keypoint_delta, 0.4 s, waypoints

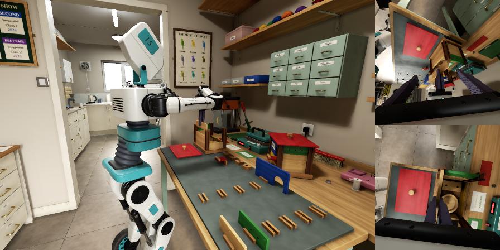R 103 249 1257, -5 99 14, 94 0 34, 8. L -52 145 1364, 59 68 -43, 59 0 81, 128. Base. Camera 1240, 0 20 98, 100 0 0

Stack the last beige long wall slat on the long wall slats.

R500537500507499503492499498 B500500500
